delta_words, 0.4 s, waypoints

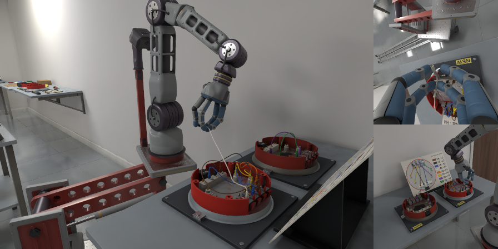R 51 228 788, -39 91 -14, 81 41 43, 17, tips 18 -16 146, 18 17 147, -18 6 144, -18 -6 144. Base. Camera 414, -1 27 96, 100 2 0

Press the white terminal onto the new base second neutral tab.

R right 0 tipaway 0 close 14t500509500i500494500m500497499r500503499 B500500500
